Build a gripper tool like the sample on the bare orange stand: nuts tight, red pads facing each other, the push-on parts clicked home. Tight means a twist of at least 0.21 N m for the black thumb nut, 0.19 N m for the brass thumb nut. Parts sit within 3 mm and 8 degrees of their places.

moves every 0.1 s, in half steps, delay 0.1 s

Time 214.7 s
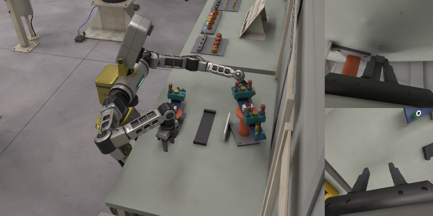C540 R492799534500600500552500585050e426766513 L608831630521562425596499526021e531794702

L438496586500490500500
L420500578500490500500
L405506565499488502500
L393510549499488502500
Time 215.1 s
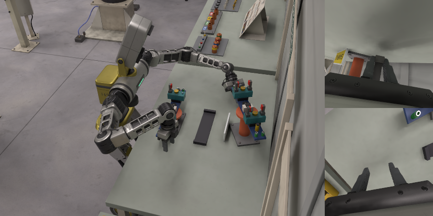C540 R492799534500600500552500585050e426766513 L595830648528562427594499535021e521794730

L393514526500490500500
L395514506500490500500
L415510491499492502500
L443504486
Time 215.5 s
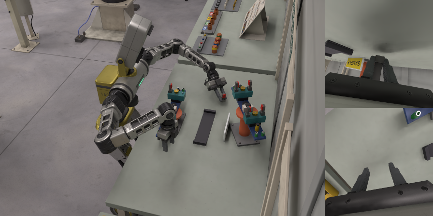C540 R492799534500600500552500585050e426766513 L571833656534562430590499543021e506789749

L470502491
L489502495
hold
hold
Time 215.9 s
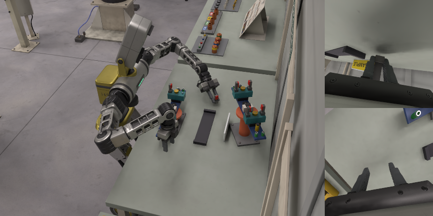C540 R492799534500600500552500585050e426766513 L563833654535562430589500545021e503788751

L500506500
L500512503497500500500e500496500
L500514503
L502512501
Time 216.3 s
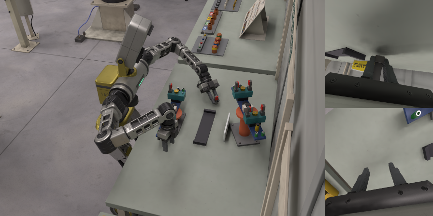C540 R492799534500600500552500585050e426766513 L563835654535562429590501545021e503788751

L500510500
L500506500
hold
hold
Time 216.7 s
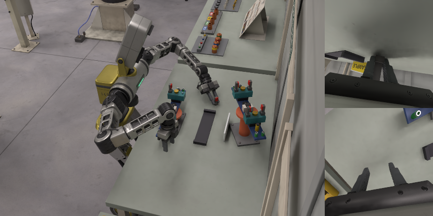C540 R492799534500600500552500585050e426766513 L563837654535562429589501545021e504789751

hold
L500500500500500500510
L500500500500500500509
hold
